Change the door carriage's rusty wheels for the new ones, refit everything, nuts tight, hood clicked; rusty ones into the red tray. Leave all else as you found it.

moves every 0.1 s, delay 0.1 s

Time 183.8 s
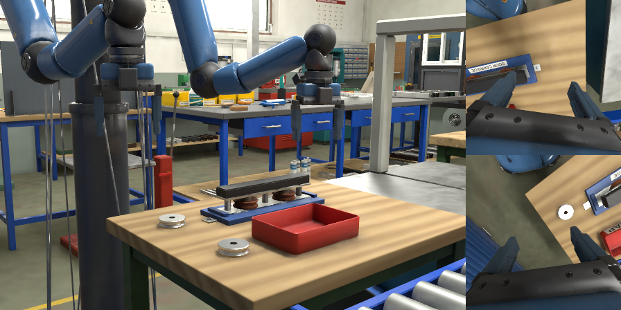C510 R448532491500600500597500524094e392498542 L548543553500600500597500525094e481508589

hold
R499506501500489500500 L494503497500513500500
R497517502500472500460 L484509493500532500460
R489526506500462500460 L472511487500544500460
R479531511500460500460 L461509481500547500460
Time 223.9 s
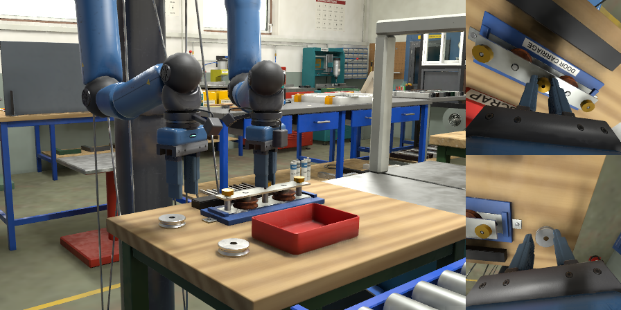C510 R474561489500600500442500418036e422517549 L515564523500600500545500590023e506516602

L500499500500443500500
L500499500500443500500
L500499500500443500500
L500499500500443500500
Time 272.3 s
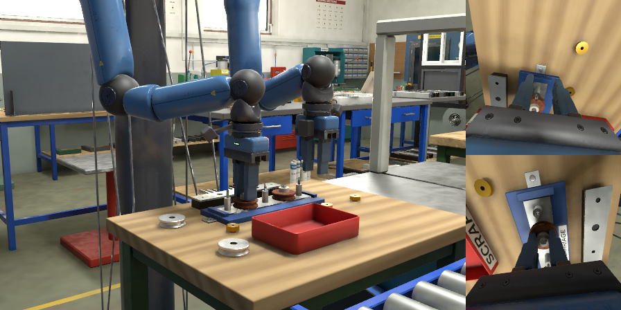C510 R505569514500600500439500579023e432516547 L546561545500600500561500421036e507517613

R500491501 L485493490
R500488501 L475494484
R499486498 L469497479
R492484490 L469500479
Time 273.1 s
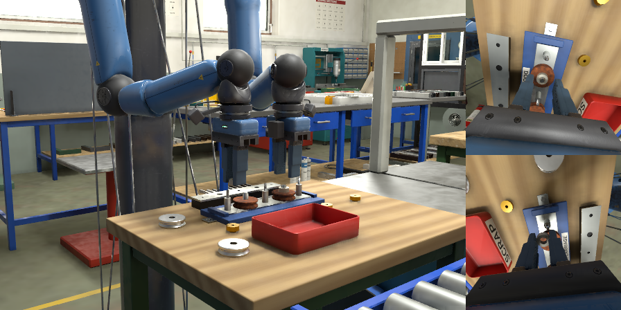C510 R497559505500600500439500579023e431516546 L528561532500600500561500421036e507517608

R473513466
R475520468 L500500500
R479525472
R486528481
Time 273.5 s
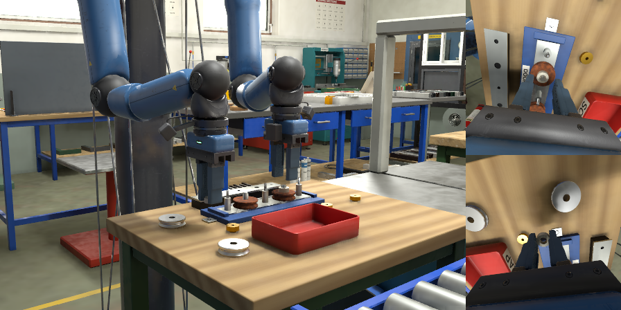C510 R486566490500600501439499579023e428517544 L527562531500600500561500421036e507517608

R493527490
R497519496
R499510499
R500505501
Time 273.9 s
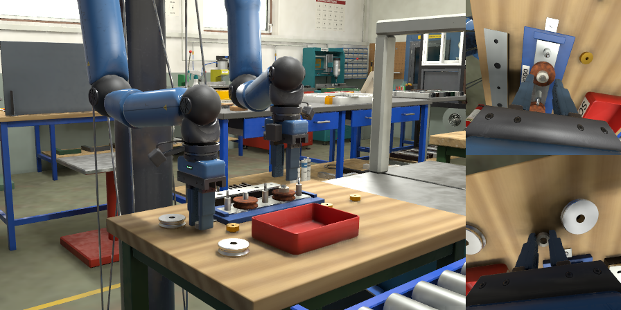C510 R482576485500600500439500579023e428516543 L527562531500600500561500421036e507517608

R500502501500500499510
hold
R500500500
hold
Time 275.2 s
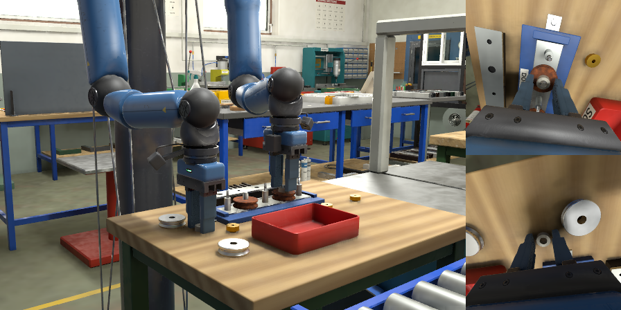C510 R483577486500600500439500579033e427517544 L526569531500600500561500421036e507517608

hold
L500500500500500500475
hold
hold
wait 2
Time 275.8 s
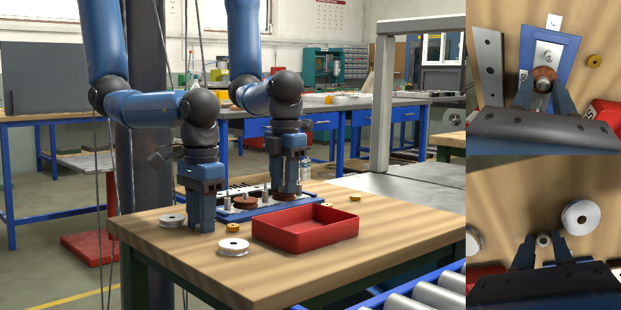C510 R483577486500600500439500579033e427517544 L526569531500600500561500421029e507517609

hold
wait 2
R500497500 L500498500
R500495500 L500496500
R500492500 L500493500
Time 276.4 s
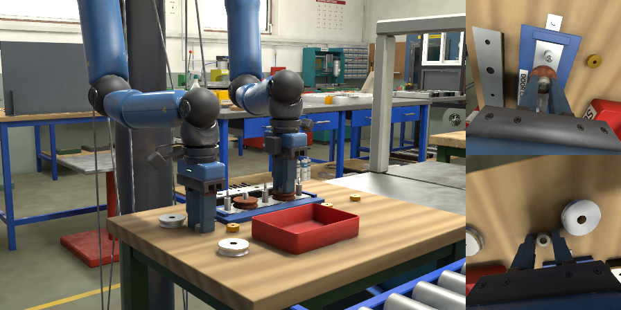C510 R483577486500600500439500579033e427517544 L527569531500600500561500421023e507517608

R501489501 L500491500
R506484508 L500488500
R513480517500500500534 L502485501
R520480526 L510483507
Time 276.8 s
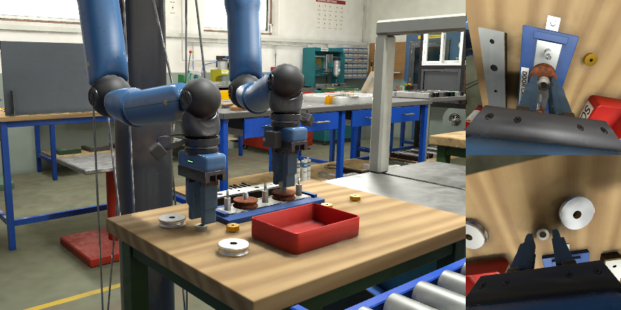C510 R484572487501600500439500579033e427517544 L526565531500600500561500421023e507517608

R524483532 L520485514
R526486535 L530492520
R527488535 L536499524
R526492532 L538506525
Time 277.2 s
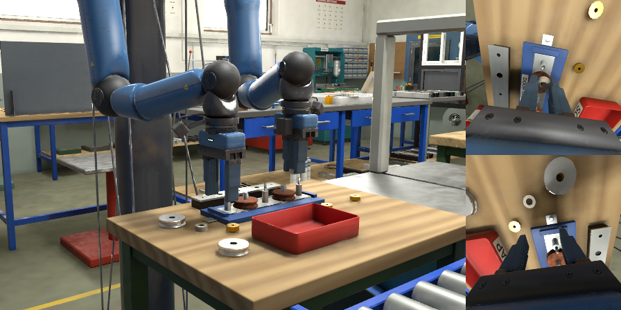C510 R494564500500600500439501579064e429517546 L535559537499600499561500421023e507517610

R522495528 L537513524
R516500521 L534521522
R511503514 L529526519
R505503507 L520528513
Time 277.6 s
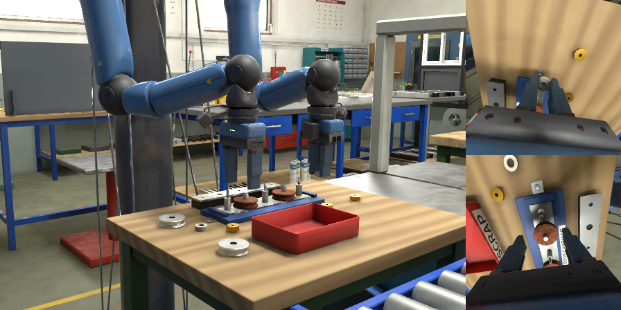C510 R503562513500600500439500579067e432516547 L551565547499600499561500421023e508517613

L511527507
L504520503
L501511501
L500505500
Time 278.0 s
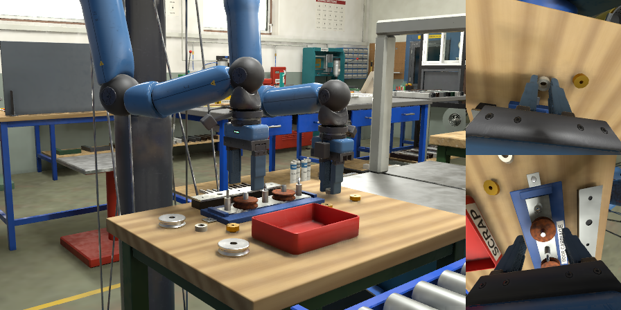C510 R505563515500600500439500579067e432516547 L557576551499600500561500421023e508517614

L499502500500500500510
hold
hold
hold
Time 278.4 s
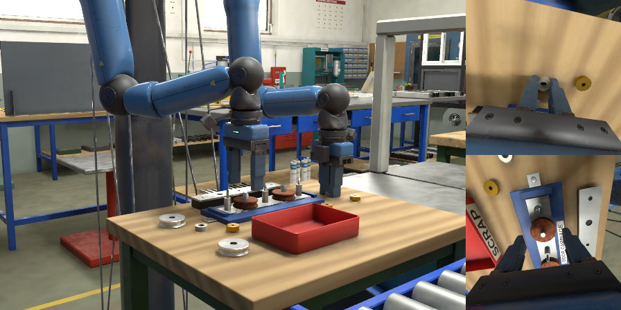C510 R504563515501600500439500579067e432516547 L557577551500600500561500421023e508517614

hold
hold
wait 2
R501508500
R501517500
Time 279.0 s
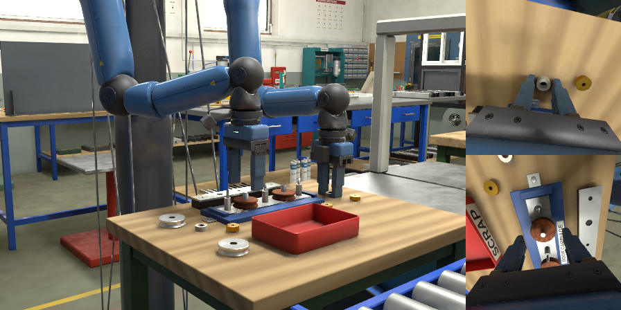C510 R504563515501600500439500579067e432516547 L557577551500600500561500421033e508517614

R500519500
R500518500
R500514500
R499509500
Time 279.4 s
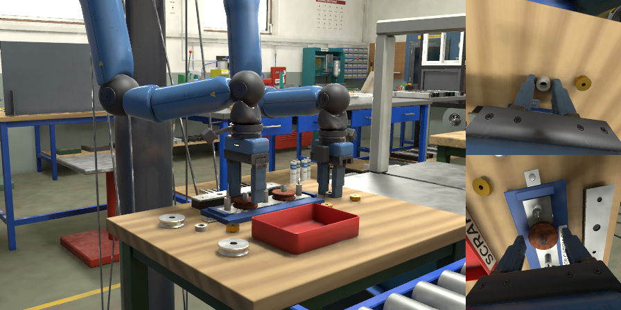C510 R505571514500600500439500579067e432516547 L557577551500600500561500421033e508517614

hold
R500501500
R500500500500500500475
hold
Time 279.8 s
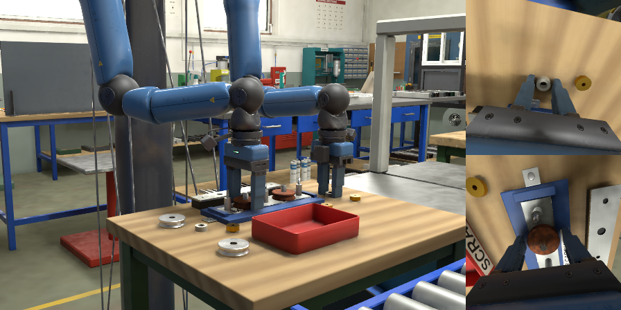C510 R505573514500600500439500579067e432516547 L557577551500600500561500421033e508517614

hold
hold
hold
hold
hold
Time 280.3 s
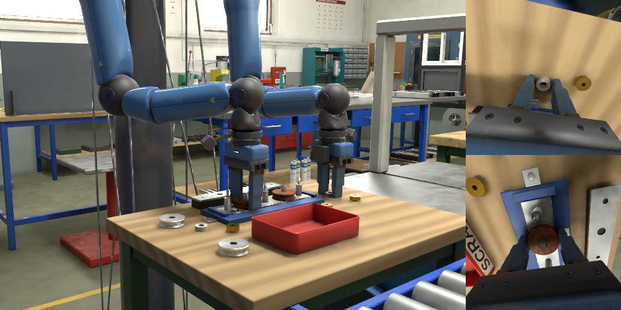C510 R505573514500600500439500579054e432516547 L557577551500600500561500421033e508517614

hold
R500497500 L500498500
R500493500 L500495500
R500488500 L500492500
R500485501 L499489499
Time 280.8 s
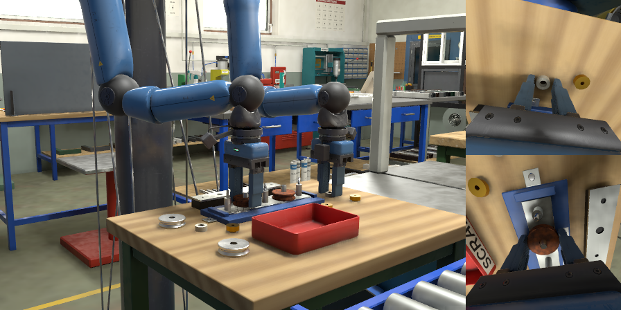C510 R505572514500600500439500579053e432516547 L557576551500600500561500421033e508517614

R500480501 L491483494
R501477497 L482480489500500500534
R507481484 L473481484
R514488469 L467483479
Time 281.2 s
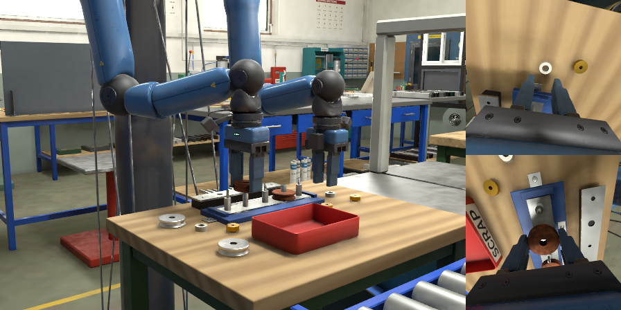C510 R505563513500600500439500579053e432516547 L551569548500600500561500421033e507517614

R519493457 L464485476
R521496451 L464488475
R521498450 L467492477
R521499451 L470496481
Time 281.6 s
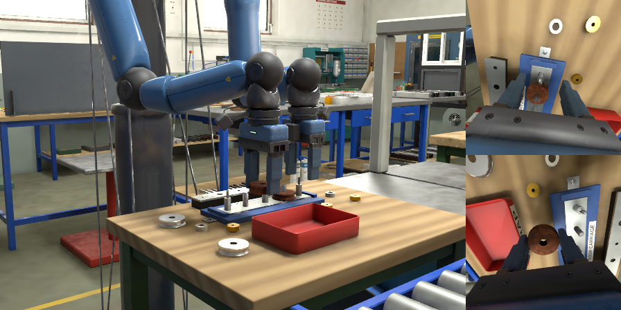C510 R514561494500600501439500579053e445512537 L536562537500600500561500421067e507517611

R520501454499500500500 L477500486
R518502459 L485503491
R514504469 L492502496
R509506479
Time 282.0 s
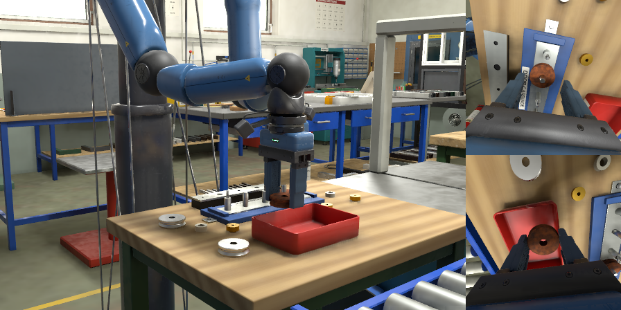C510 R522562474500600500439499579053e458503524 L527563532500600500561500421067e507517608

R504504490
hold
R500499501
hold
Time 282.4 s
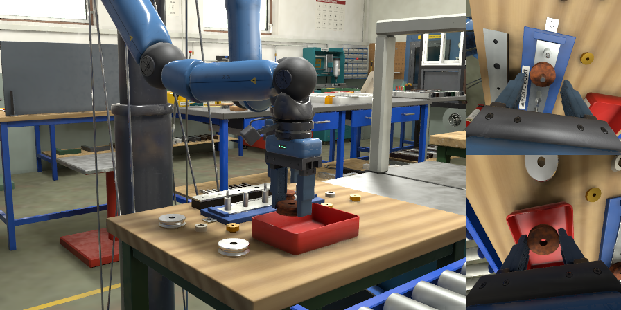C510 R524564470500600500439500579053e461499520 L527563531500600500561500421067e507517608

R500499501 L500500500
hold
R500503500 L500505500
R500509499 L499513500
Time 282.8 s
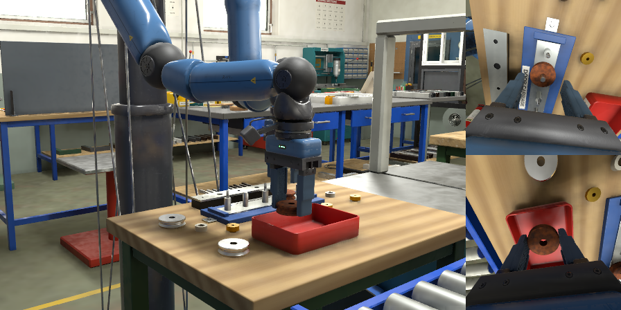C510 R524564470500600500439500579053e461499520 L527563531500600500561500421067e507517608

R500515499 L499518500
R500519500 L500519500
R500519500 L500516501
R500516500 L500511501
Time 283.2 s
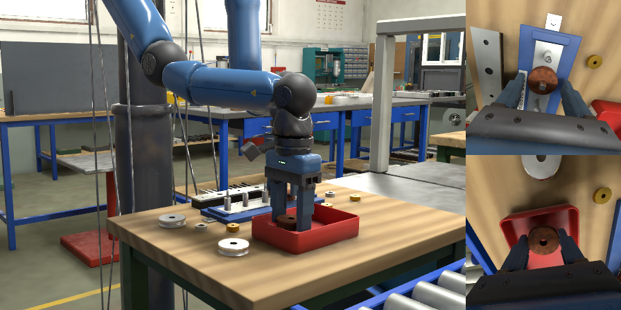C510 R524572470500600500439500579053e462499519 L527571531500600500561500421067e507517608

R500510501 L500506500500500500475
R500505501
R500502500500500500510 L499500500
R500501500500500500509
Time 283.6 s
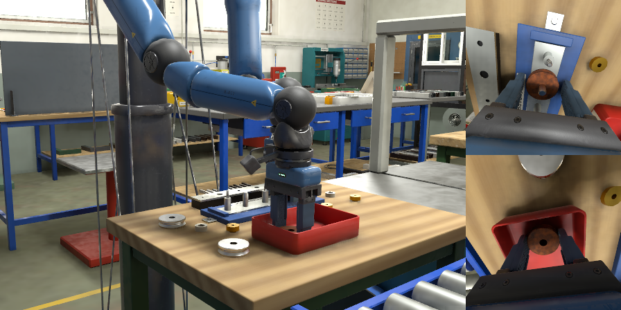C510 R524576470500600500439500579053e463498518 L527573531500600500561500421066e507517609

hold
hold
hold
hold
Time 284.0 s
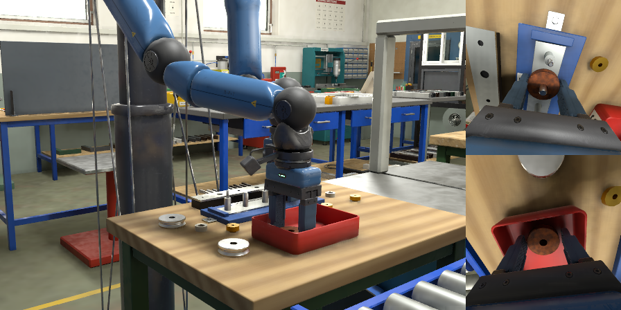C510 R524576470500600500439500579062e463497518 L526574531500600500561500421054e507517609

hold
hold
R500493500 L500496500
R500486500 L500493500
R499479500 L500489500
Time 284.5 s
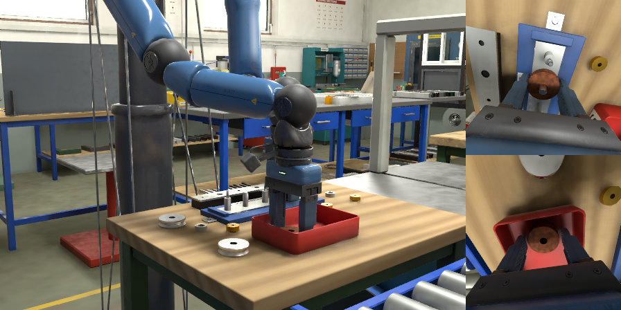C510 R524574470500600500439500579062e463498518 L527573531500600500561500421054e507517609

R497474500 L500485500
R487479495 L500479500
R475488489500500500505 L501477498
R465496484 L503481485
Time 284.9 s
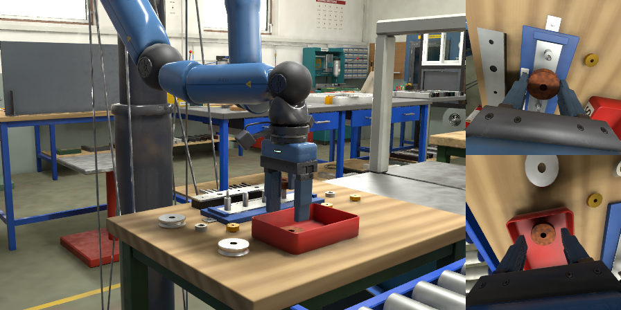C510 R520565468500600500439500579062e460500519 L527565531500600500561500421054e507517608

R460500481 L506488471
R462504481 L509494461
R467507484 L511496455
R476508489 L511497454
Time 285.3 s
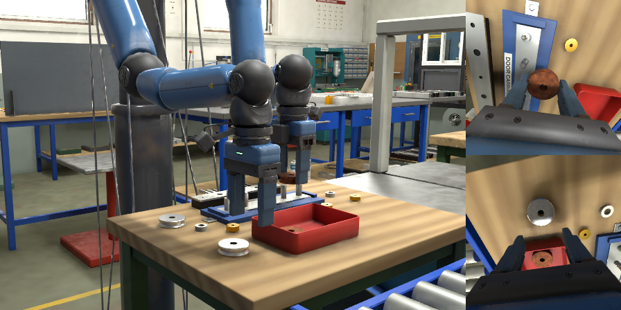C510 R504565460500600500439500579067e451505519 L530561518500600500561500421054e510515596

R485508493 L511498455
R493505498 L511499455
L510500455
L509502458
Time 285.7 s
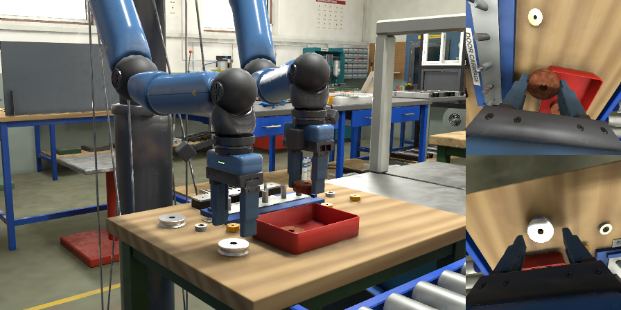C510 R498568458500600500439500579067e447506519 L535561497500600501561501421054e515506577

L508503463
L506504472499501499500
L504505482
L502503493
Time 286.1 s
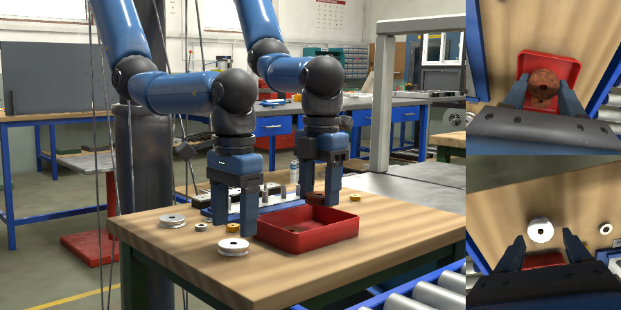C510 R498568458500600500439500579067e447506519 L538563482500600500560500420054e519495560

L500500499
hold
L500499501
hold
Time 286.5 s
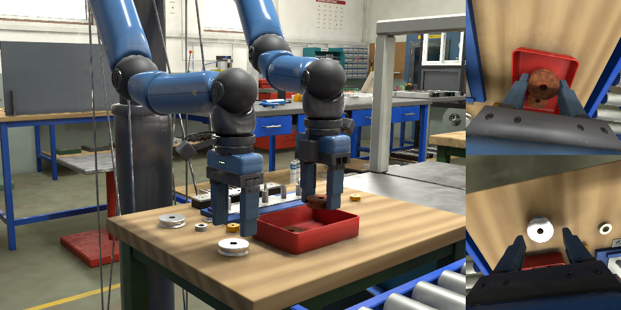C510 R498568458500600500439500579067e447506519 L539564481500600500560499420054e519492558

hold
R499507497 L498506499
R499514495 L497513499
R500517496 L498517499
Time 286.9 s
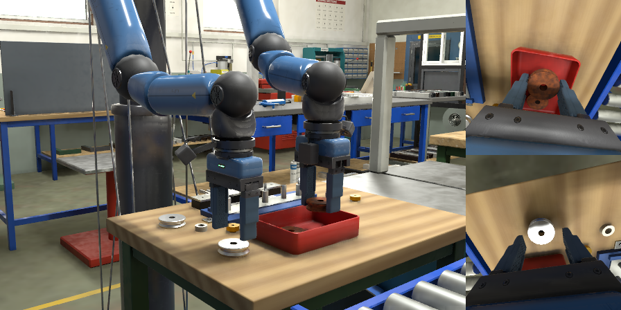C510 R498571457500600500439500579067e447506519 L538566481500600500560500420054e519492557

R500516498 L500519500
R500511499 L501517500
R500507500500501500475 L500513500
R500503501 L500507500
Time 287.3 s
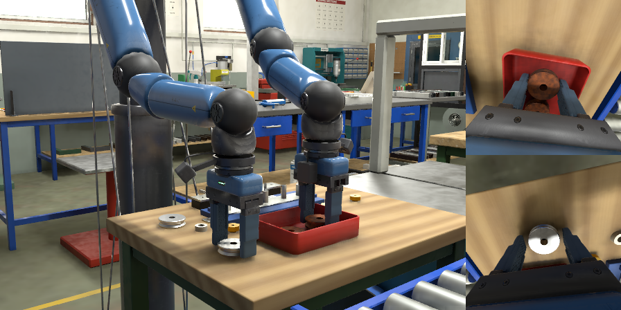C510 R498577456500600500439500579067e448505517 L538575481500600500560500420054e520489554

L500504501500500500510
L500501501500500500509
hold
hold
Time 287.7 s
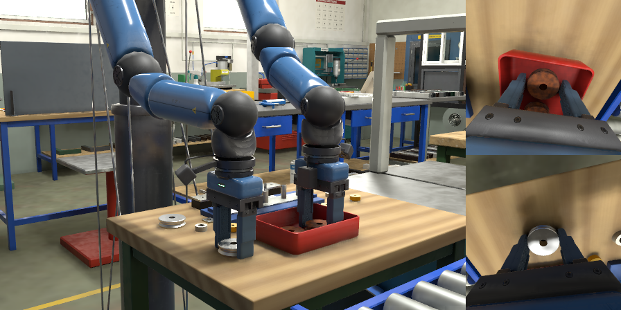C510 R498577456500600500440500580053e448504517 L538576481500600500560500420063e520487553

hold
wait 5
R500495501 L500493501
R500490501 L500486501
R502478506 L500478501
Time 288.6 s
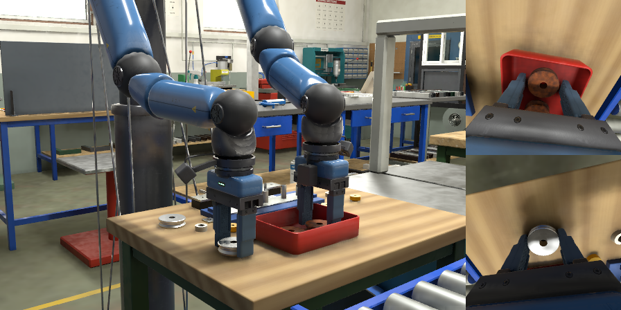C510 R498576456500600500440500580052e448504517 L538574481500600500560500420063e520488554

R504468513 L500473503
R509466524 L504480518
R513470535 L509490535500500500474
R517477542 L513497547
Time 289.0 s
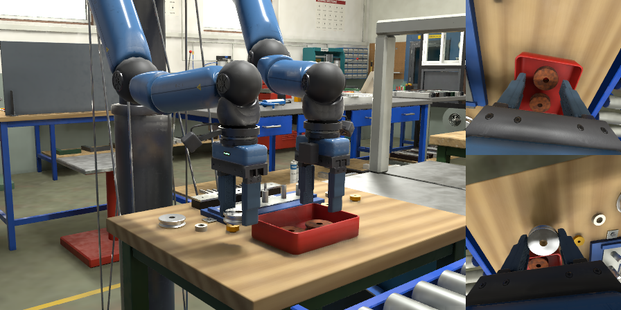C510 R501564464500600500440500580052e447507521 L540565486500600500560499420063e519495561

R518483546 L515499552
R518488547 L514501554
R518492547 L514502554
R518495547 L514503553
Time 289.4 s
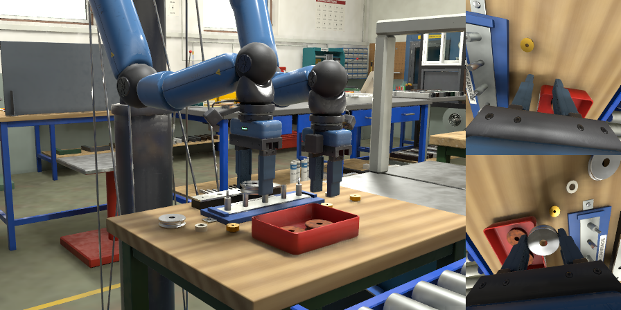C510 R509557484500600500440500580052e446510531 L546565509500600499560499420037e518508581

R518497547 L514503553
R518500547 L514504553
R518501547 L514505552
R518503548 L513505550501499500500
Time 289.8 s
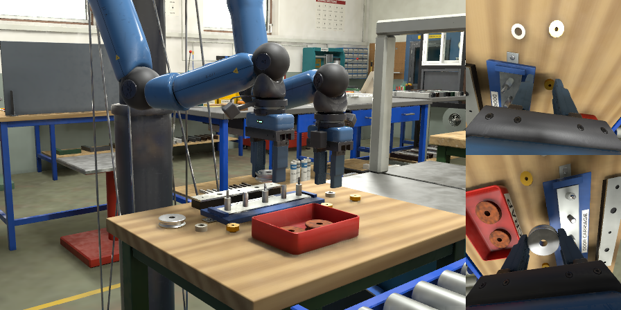C510 R517556505500600500440500580052e446512539 L552566532500600499560499420037e514515600

R518506546 L512506545
R517509543 L509507534
R515511537 L506507523
R510512526 L503505511
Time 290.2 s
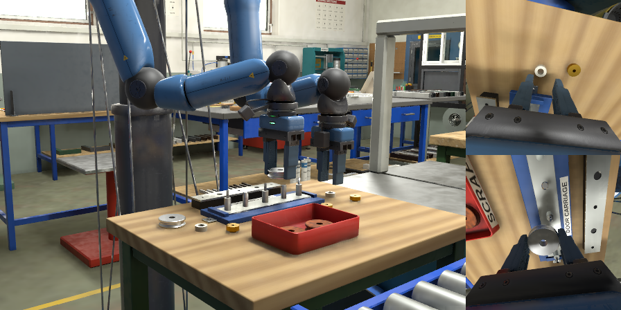C510 R524560525500600500440500580052e448512545 L556569550500600500561500421037e509517612

R506511515 L501502503500500500500
R503507507
hold
hold
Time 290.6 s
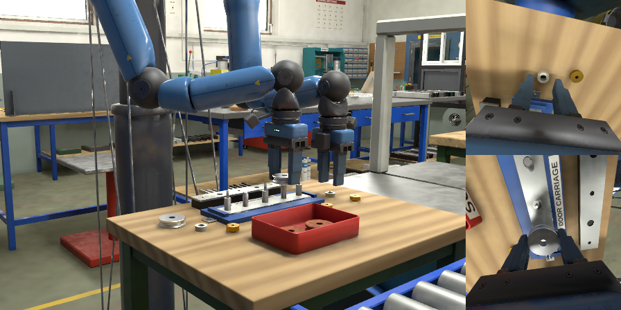C510 R527564531500600500440500580052e449512547 L557570552500600500561500421037e508517614

hold
R499501500 L499506500
R499503500 L499512499
R499504500 L500514500
R500504500 L500513500
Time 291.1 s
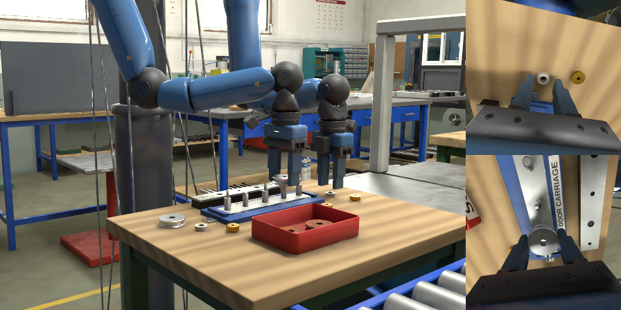C510 R527565531500600500440500580052e449512547 L557573551500600500561500421037e508517614

R500508500 L500510500
R500512500 L500506500500500500475
R500513500
R500511500
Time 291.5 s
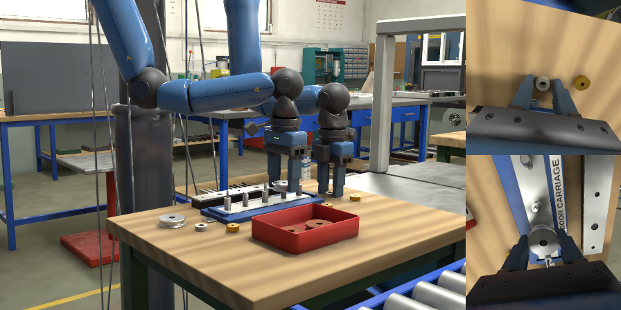C510 R527569531500600500440500580052e448512547 L557577551500600500561500421037e508517614

R500508500
R500505500
hold
hold
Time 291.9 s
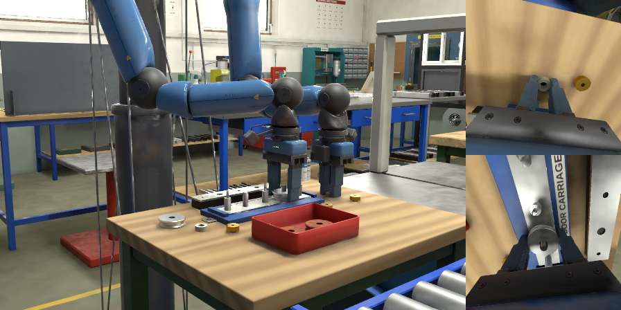C510 R527573531500600500440500580052e448512547 L557577551500600500561500421023e508517614

hold
hold
R500500500500500500512
hold
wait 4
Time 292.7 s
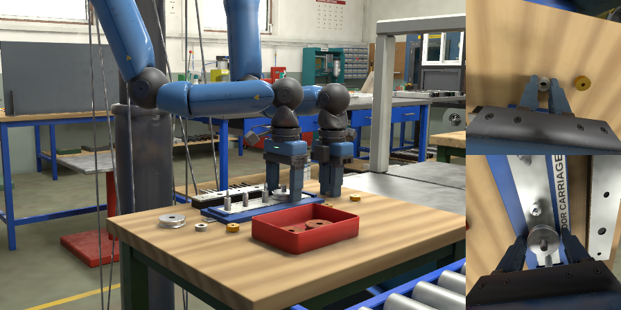C510 R527573531500600500440500580064e449512547 L557577551500600500561500421023e508517614

R499497500
R499493500
R500487500 L500498500
R500481501 L500494500
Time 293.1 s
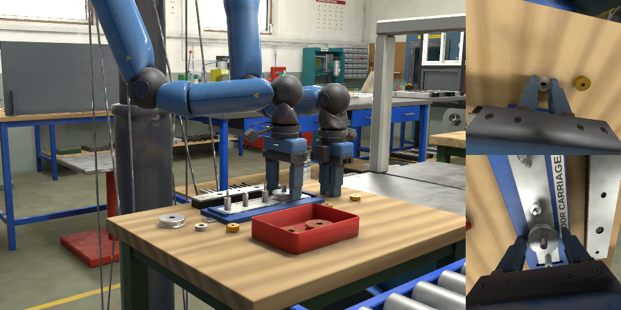C510 R527571531500600500440500580064e448512547 L557577551500600500561500421023e508517614

R492481496 L497485499
R478488486 L493472496
R466494478500500500503 L484466490
R458497474 L472468483
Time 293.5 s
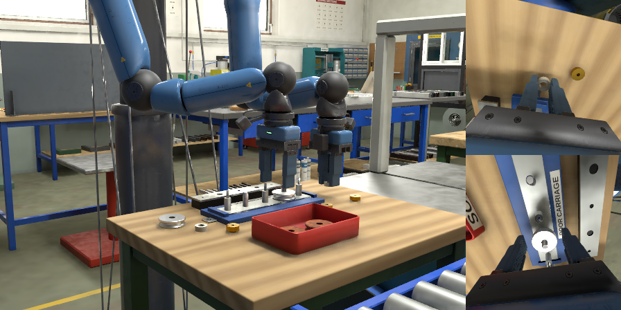C510 R521565527500600500440500580064e445513547 L555568550500600499561499421023e507517614

R455498472 L464476477
R455500472 L460485474
R456501472 L459495473
R456501472 L461503475
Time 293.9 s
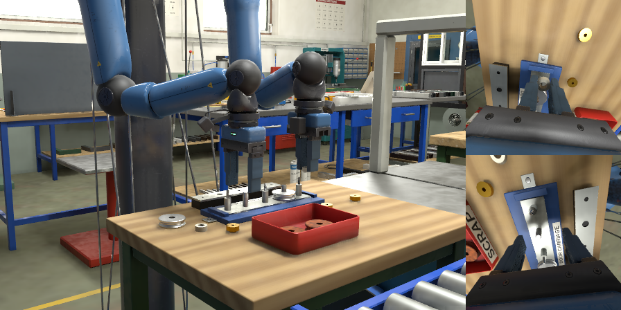C510 R501564515500600501440500580067e431517548 L539559540501600500561500421023e507517612

R456502473 L469508480
R456503473 L480512487
R457504473 L489511493
R460505474
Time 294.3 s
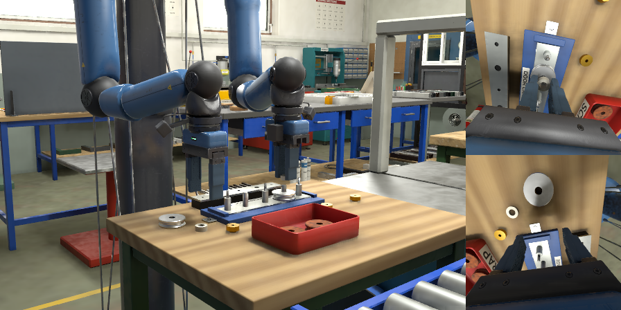C510 R481565502501600501440500580067e421517552 L527563532500600500561500421023e507517608

R467506479
R477507485
R487506490
R495503496
